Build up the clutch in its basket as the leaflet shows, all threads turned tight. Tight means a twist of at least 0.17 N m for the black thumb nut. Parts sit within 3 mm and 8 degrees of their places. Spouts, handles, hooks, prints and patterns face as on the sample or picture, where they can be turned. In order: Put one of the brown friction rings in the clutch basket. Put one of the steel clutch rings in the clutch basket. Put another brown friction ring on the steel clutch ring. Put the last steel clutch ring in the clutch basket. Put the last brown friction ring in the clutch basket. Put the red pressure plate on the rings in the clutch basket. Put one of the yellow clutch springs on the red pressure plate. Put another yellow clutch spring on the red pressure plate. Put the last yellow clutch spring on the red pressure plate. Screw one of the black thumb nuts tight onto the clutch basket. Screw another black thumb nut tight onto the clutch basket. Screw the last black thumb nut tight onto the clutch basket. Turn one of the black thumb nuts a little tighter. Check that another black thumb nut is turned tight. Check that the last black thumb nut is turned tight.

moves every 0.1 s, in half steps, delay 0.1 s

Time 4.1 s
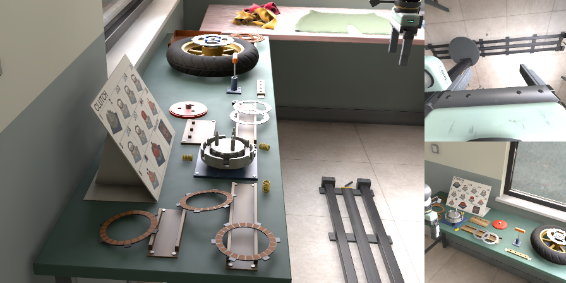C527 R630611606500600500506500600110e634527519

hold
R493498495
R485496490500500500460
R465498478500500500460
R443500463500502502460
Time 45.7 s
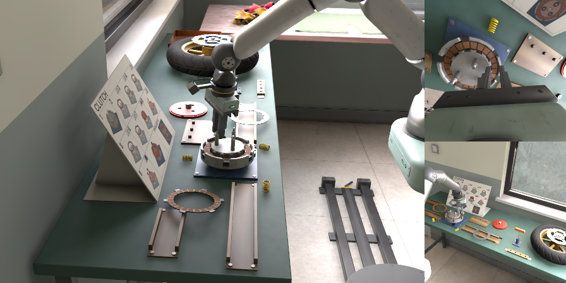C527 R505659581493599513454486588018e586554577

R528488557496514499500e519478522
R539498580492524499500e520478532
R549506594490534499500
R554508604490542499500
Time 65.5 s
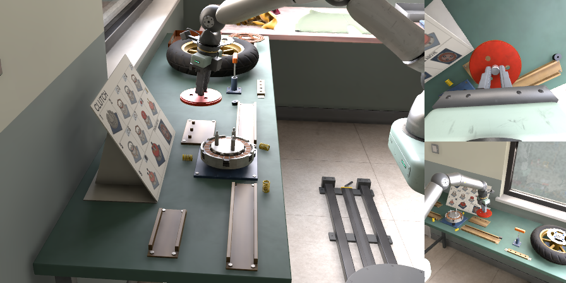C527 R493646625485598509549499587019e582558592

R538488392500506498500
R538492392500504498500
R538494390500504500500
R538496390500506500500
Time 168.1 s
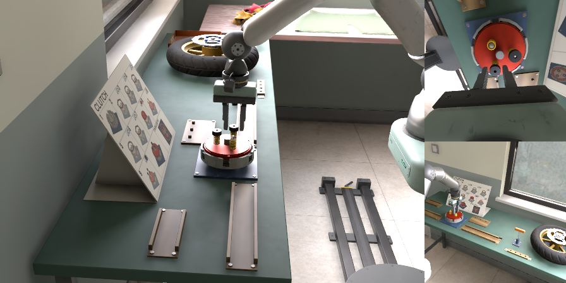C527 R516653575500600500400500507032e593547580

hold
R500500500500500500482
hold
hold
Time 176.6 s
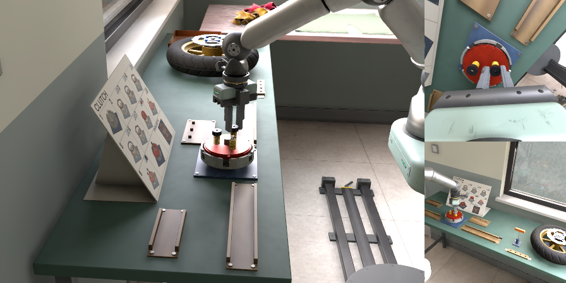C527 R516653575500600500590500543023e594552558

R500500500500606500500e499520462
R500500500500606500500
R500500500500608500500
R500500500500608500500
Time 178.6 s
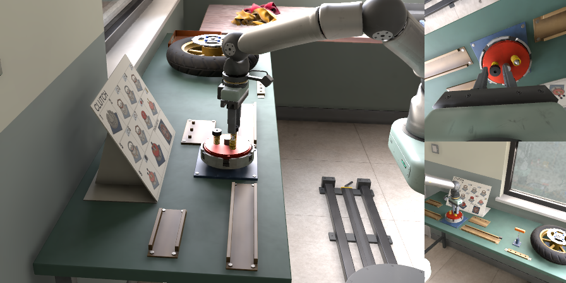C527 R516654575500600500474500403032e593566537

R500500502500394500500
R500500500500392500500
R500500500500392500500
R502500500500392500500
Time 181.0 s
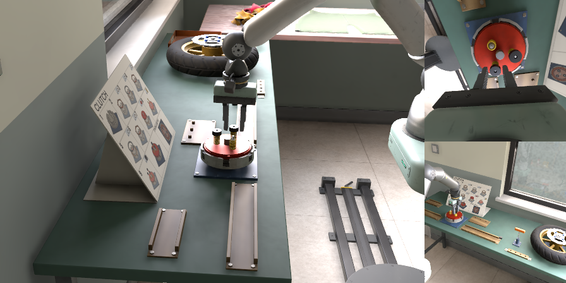C527 R516653575500600500400500508032e593547580

hold
R500500498500500500481
hold
hold
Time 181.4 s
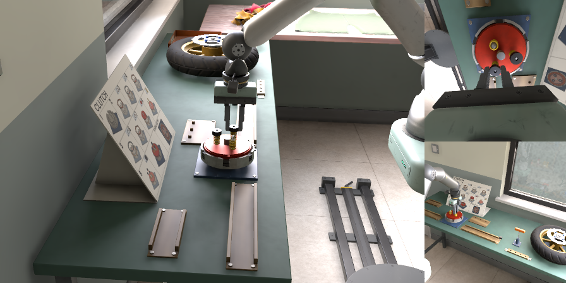C527 R516653575500600500400500504024e593547580

hold
R500500500500508500500
R500502500500548500500
R500502500500588500500
R500502500500604500500e501502464
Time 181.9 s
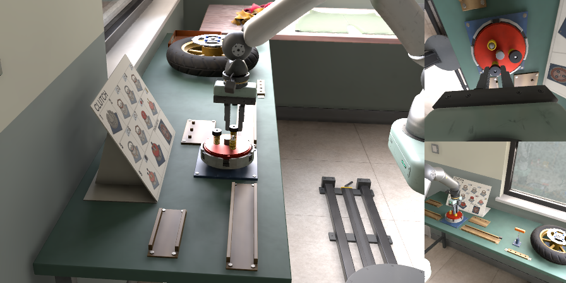C527 R516653575500600500402500520023e593547579

R500502500500608500500
R500502500500608500500
R500502500500608500500
R500502500500608500500
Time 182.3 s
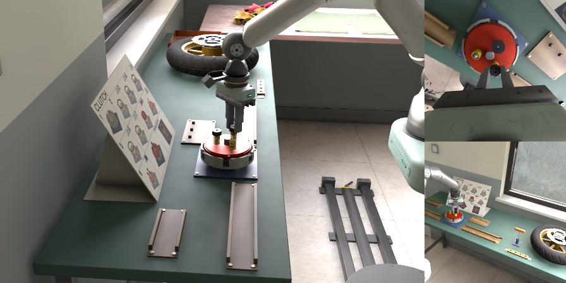C527 R516653575500600500447500585023e593548572

R500502500500608500500
R498500500500608500500e501512462
R498500500500608500500
R498500500500608500500
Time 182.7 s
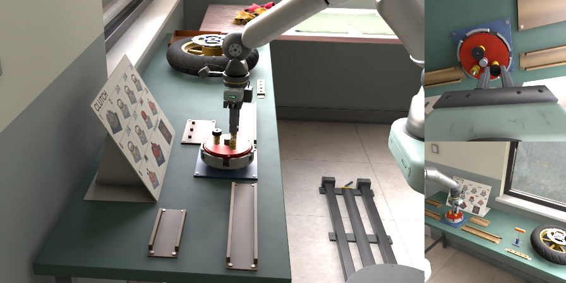C527 R516653575500600500528500596023e593550564

R498500502502608500500
R500500502502608500500
R500500502502606500500
R500500502500608500500
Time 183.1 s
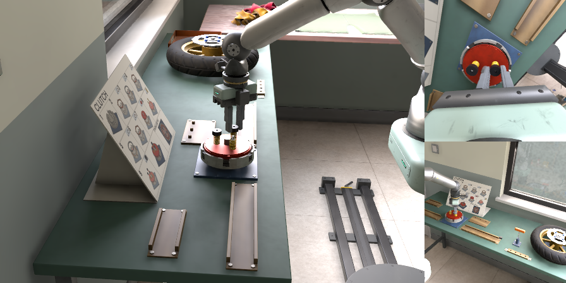C527 R516654575500600500590500544023e594552557

R500500502500608500500e499520460
R500500502502608500500
R500500502502608500500
R500500502502608500500
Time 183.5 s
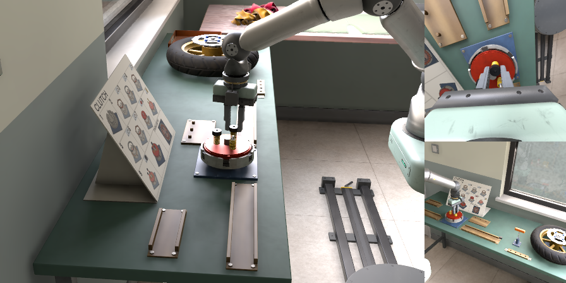C527 R516654575500600500593500463023e593557549

R500500502502608500500
R500500502500608500500
R500500502502608500500e499530466
R500500502502608500500
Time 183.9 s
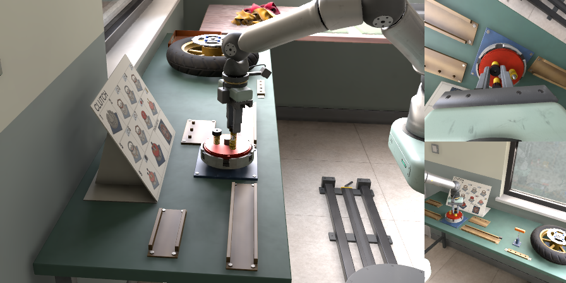C527 R516654575500600500535500406023e593562542

R500500500502600500500
R500500500500560500500
R500500500500520500500
hold
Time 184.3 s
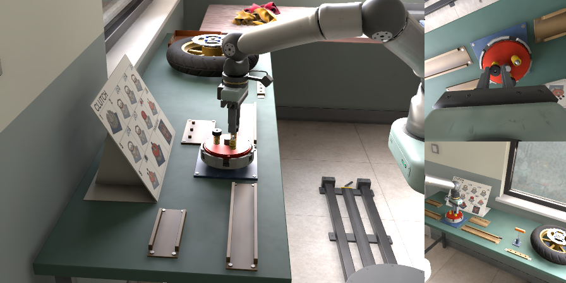C527 R516654575500600500468500405023e592567537

hold
R500500500500498500510
R500500500500498500509
hold
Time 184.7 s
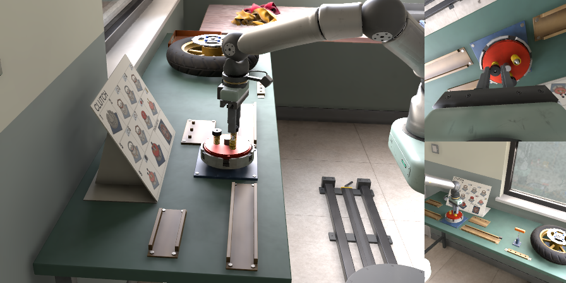C527 R516654575500600500467500406032e592567537

hold
R500500500500494500500
R502500500500456500500
R502500500500418500500e502482516
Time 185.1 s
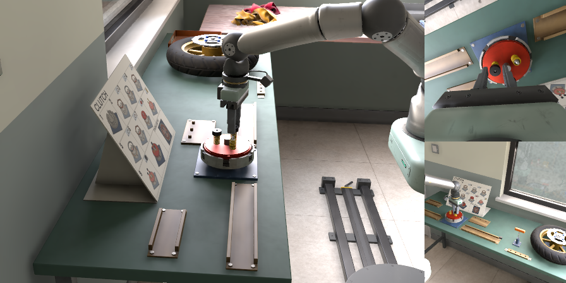C527 R515654575500600500469500405032e593567537

R500500500500402500500
R498500500500398500500
R500500502500396500500
R500500500500396500500
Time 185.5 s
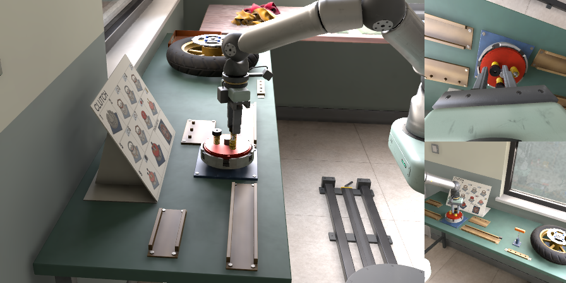C527 R516654575500600500538500408032e593562542

R500500500500398500500
R500500500500398500500e501482526
R500500500500398500500
R500500500500398500500
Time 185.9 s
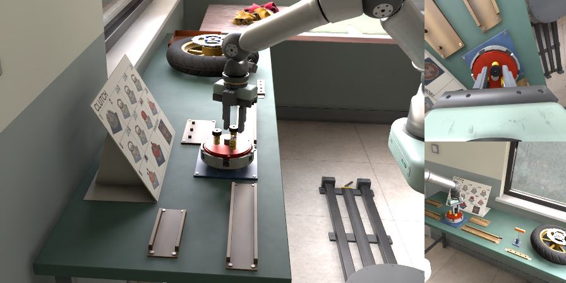C527 R516654575500600500593500463032e593557549

R500500502500398500500
R500498500500398500500
R500500498500398498500
R500500500500398498500e498490529
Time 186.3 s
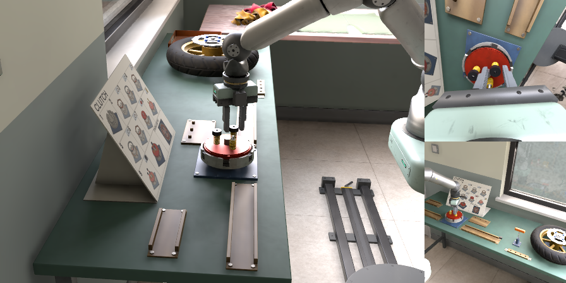C527 R516654575500600500592500540032e594552556

R500500500500398500500
R500500500498398500500
R500500500500398500500
R500500500500398500500
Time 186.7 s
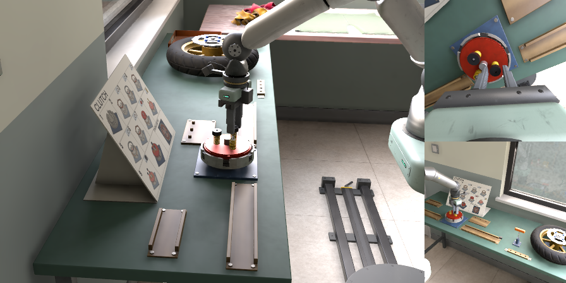C527 R516654575500600500536500593032e593550564

R502498500500398500500
R500500502500398500500e497496525
R500500500500398498500
R500500498500398500500
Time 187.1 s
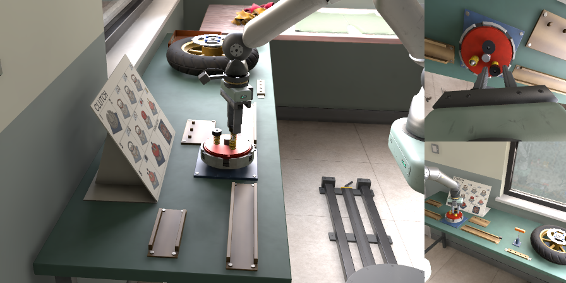C527 R516654575500600500459500591032e593548570

R498500500500398500500
R500500500500404500500
R500500500500442500500
R500500500500480500500
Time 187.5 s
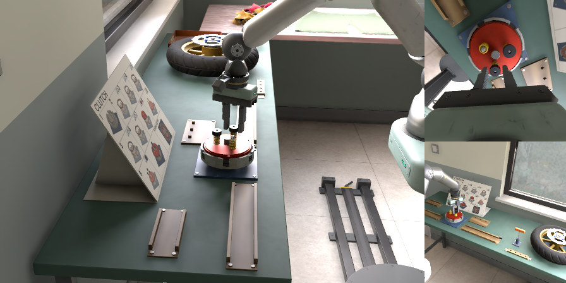C527 R516654575500600500407500537032e593548577

hold
R500502500500502500481
hold
hold
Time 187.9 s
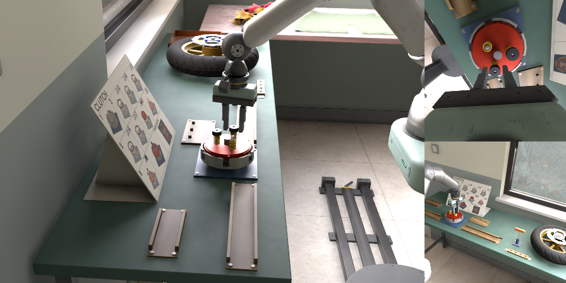C527 R516654575500600500404500528028e593548578

R500500500
R500500500500508500500
R500500500500546500500
R500500500500586500500
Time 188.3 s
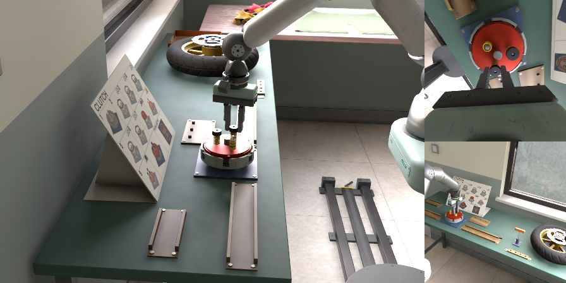C527 R516654575500600500405500531024e593547578

R500500500500604500500
R500500500500606500500e503506463
R500500500500606500500
R500500500500606500500
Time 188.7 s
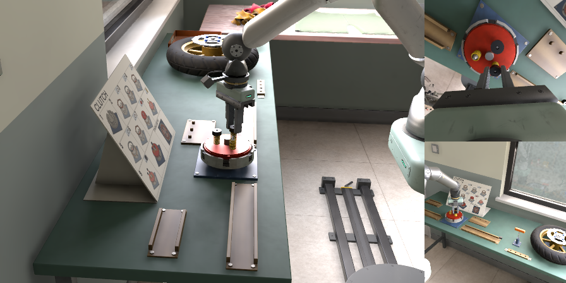C527 R516654575500600500450500587024e593548571

R500500500500606500500
R500500500500608500500
R500500500500608500500
R500500500500606500500e501512462
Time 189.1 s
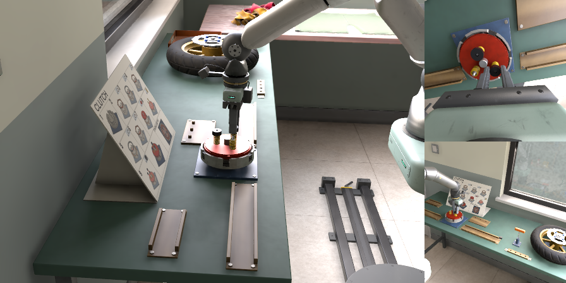C527 R516654575500600500530500595024e593550564

R500500500500606500500
R500500500502606500500
R500500500502608500500
R500500500500608500500
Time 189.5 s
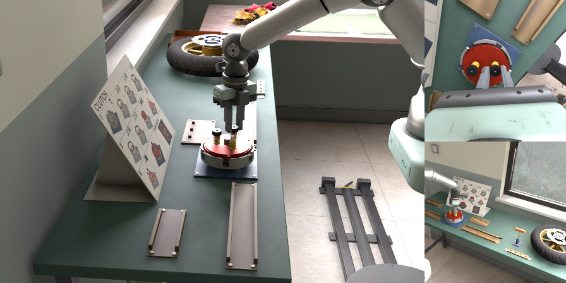C527 R516654575500600500590500543024e593553556

R500500500500606500500
R500500500502608500500
R500500500502608500500e501524462
R500500500500608500500
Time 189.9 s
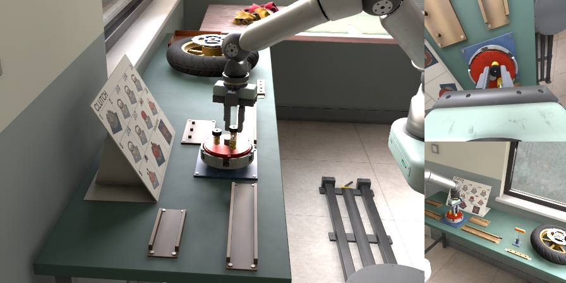C527 R516654575500600500593500463024e593557549

R500500502500608502500
R500500502500606502500
R500500500500608500500e497530466
R500500500500606500500
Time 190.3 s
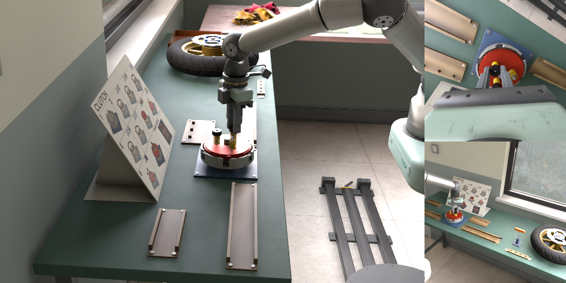C527 R516654575500600500536500407024e593562542

R500500500502586500500
R500500500502564500500
R500500500500536500500
hold
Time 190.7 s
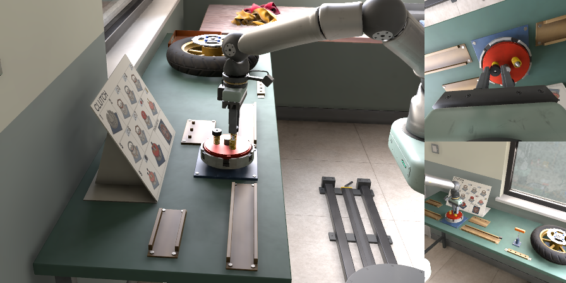C527 R516654575500600500473500404025e593567537

hold
R500500500500502500510
R500500500500502500508
hold
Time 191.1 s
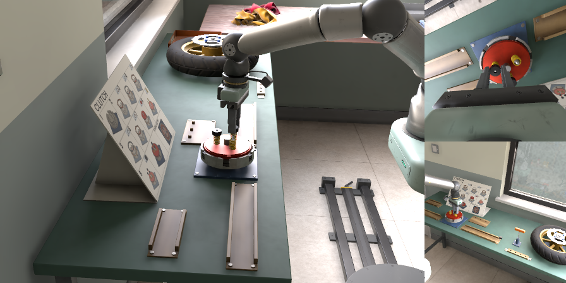C527 R516654575500600500468500405034e593567537

hold
R500498500
R500488500
R501474504500498500500
R501466520500490498503
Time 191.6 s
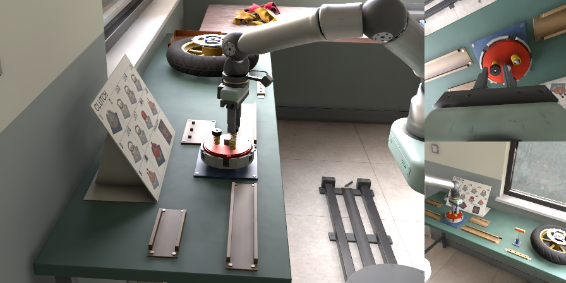C527 R516653575500600500467500406032e593567537

R499466540500478498500
R501478568500460498500
R502490591499440496500e475488556
R499500599497424496500e469492567
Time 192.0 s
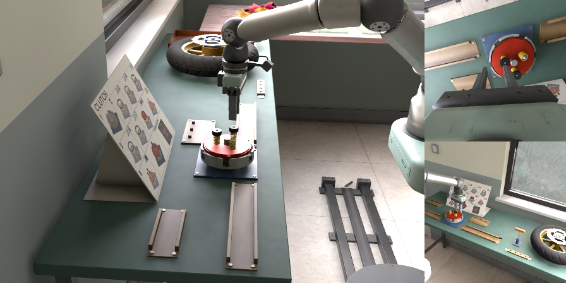C527 R516646584501600500485500401035e592562543

R499504599497414494500
R501506595497412494500
R499508587495410495500
R501510581493410495500
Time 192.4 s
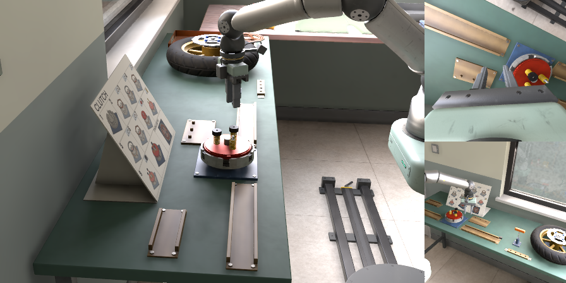C527 R516647606505600500546498411035e585561559

R500510579493410495500
R500512577492410497500
R502512574491410495500e482510563
R502512574491410495500e482514563
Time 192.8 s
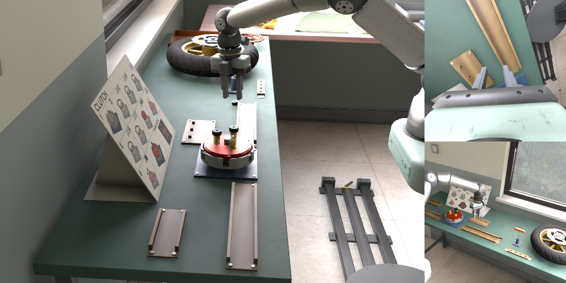C527 R516649624509600499592492462035e581561576

R500514575489408495500e485516569
R500516579487410496500e487520570
R502518578487410496500
R503520582487410496500
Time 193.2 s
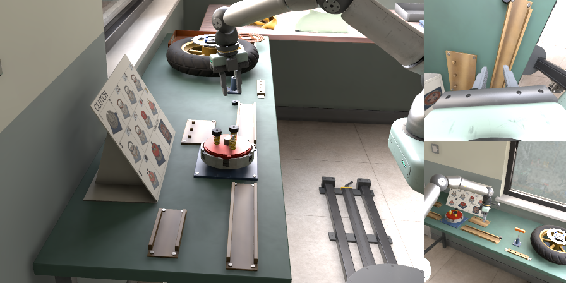C527 R517652641513599499594488531035e578565591

R502520589485412496500
R502526594485414496500
R502530594486420498500
R503532584488436498500
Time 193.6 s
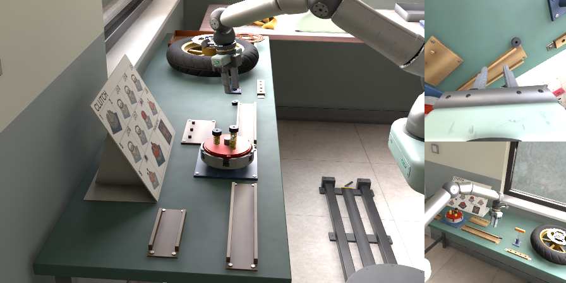C527 R517657661517598499553492584035e576573609

R503532570492454497500
R504528546496472499500
R505522522498486500500
R501512508
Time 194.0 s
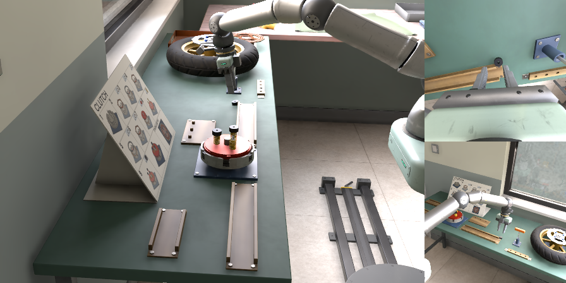C527 R518664676520598498518498598035e575584623

R500504502
hold
hold
hold
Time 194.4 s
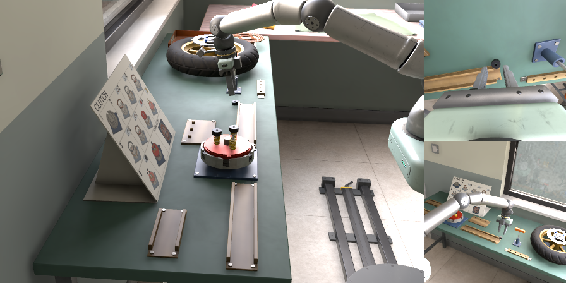C527 R519665677519598498516498599035e575584623

R502498498504508503500
R505496495511518509500
R509500493522538515500
R511506492529556522500e507440429
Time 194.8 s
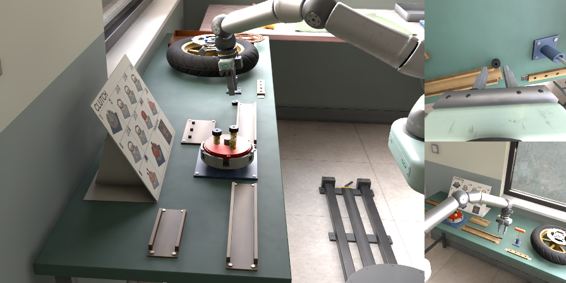C527 R519665677516599501523495597035e576580620

R511512492532564530500
R509518495531564534500
R506528503520546526500
R501536508510522513500
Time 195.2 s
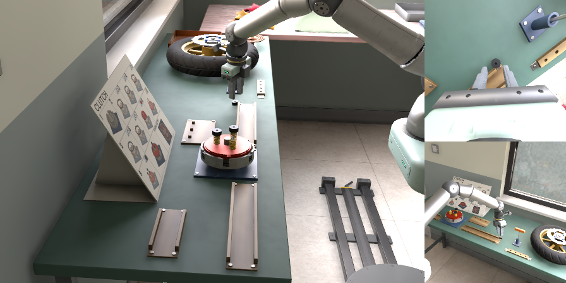C527 R521668675500598521566484573035e577569605

R499534510503508506500
R499522504500502502483
hold
hold
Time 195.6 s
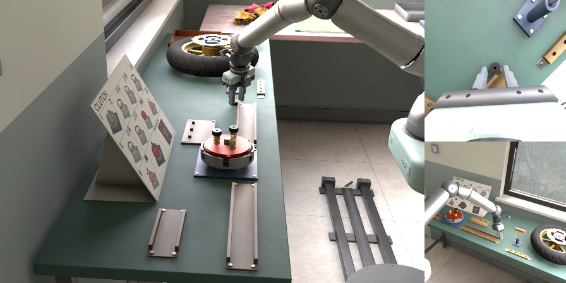C527 R522674677496597525575486565030e575571604

hold
hold
R500500500500498500494
hold
R500500500500500500500
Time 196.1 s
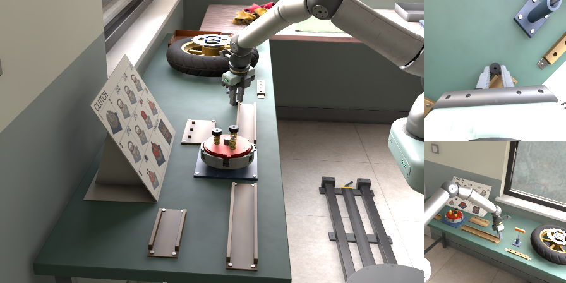C527 R522675677496597525574486566024e575571604

hold
hold
R500490500
R500478498
R500460484
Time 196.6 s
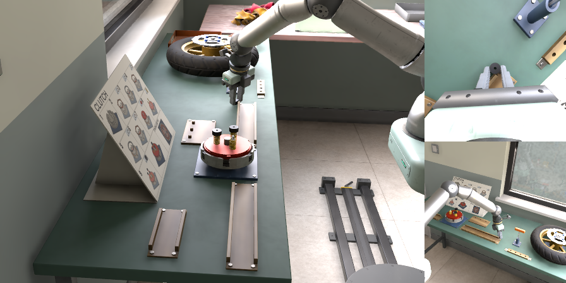C527 R522673677496597525574486566024e576571604

R499448466
R499446436500500502500
R498450409501500504500
R498456393501500504500
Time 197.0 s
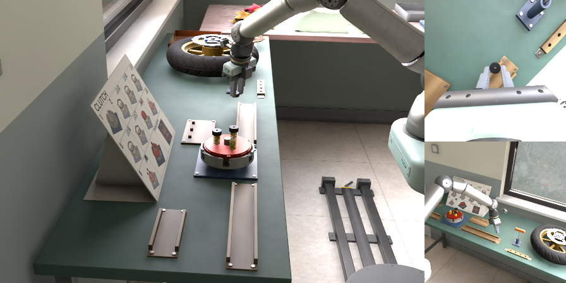C527 R521662666495597525574487566024e579563597

R497464389501500504500e532460421
R497468389501500504500e532466423
R497470387501500506500e537468429
R497474389499498506500e540470434
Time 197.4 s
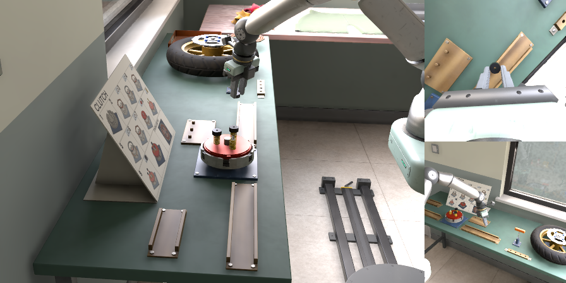C527 R520654641491596526575489566024e587553580

R497478387499498506500
R495480386501500506500
R495480386501500508500
R495482386501498508500
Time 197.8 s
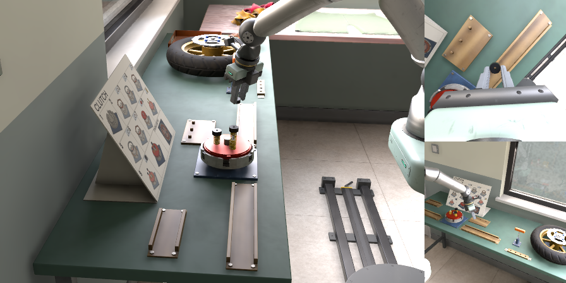C527 R519649616485595526575493566024e596547565

R497484387501498506500
R497488385499500506500
R495490386499500506500
R493494386501500504500
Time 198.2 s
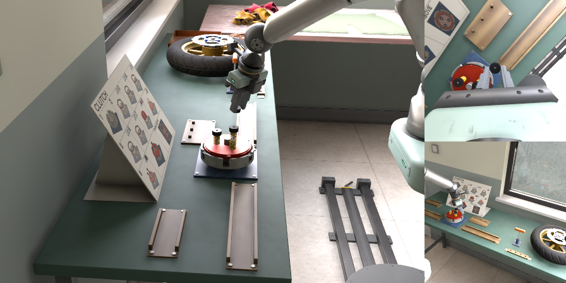C527 R518645590480595526574498567024e604545553

R493498388501500504500
R493504400501498504500e517520449
R491510420e508524457
R489518449
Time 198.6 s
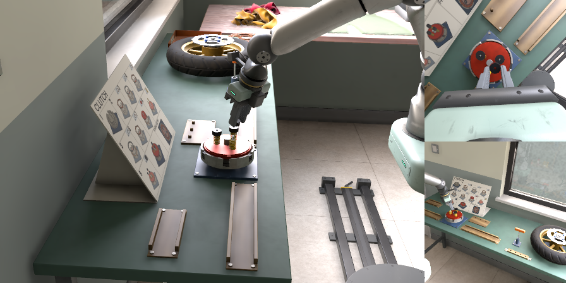C527 R517646567477594526574499567024e609548541

R493520477
hold
R500504500
hold
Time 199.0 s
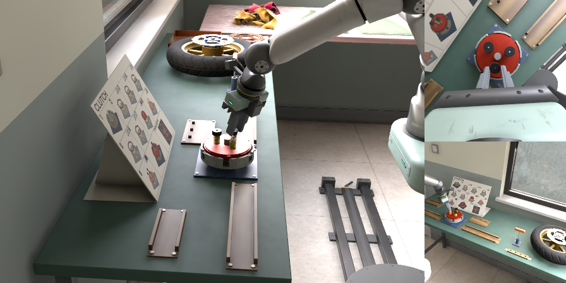C527 R515649562477594526574499567024e608552537

R500500500
hold
R500500500500500502500
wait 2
R500496500501490496500
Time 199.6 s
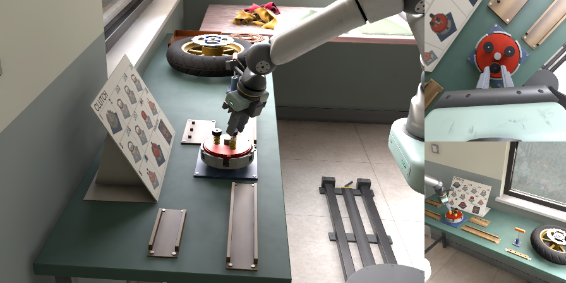C527 R515649562476594526574500567024e609552537

R500494500503476490500
R500494502504458483500
R500494500507438477500
R498492500507426475500
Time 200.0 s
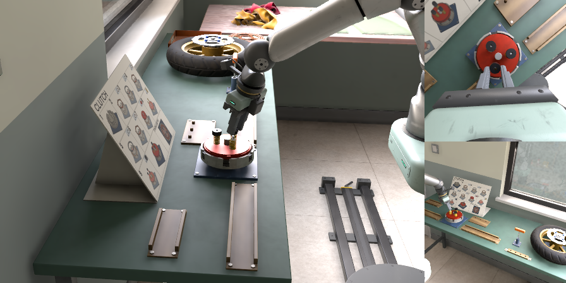C527 R515648562479595524560493580024e608550541

R498492500504420473500
R500492500504418473500
R500492500503416475500
R500496500501416478500
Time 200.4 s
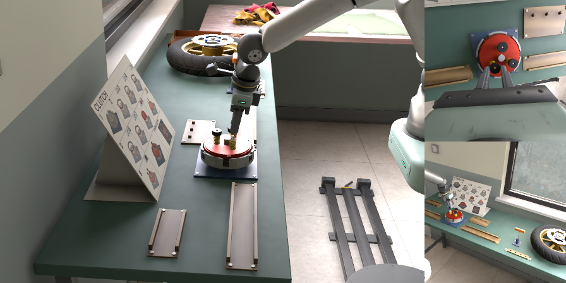C527 R515646562486597517501483598024e604546552

R498494500499414478500e483498537
R498494500499414480500
R498496500498414482500
R498500502494414483500
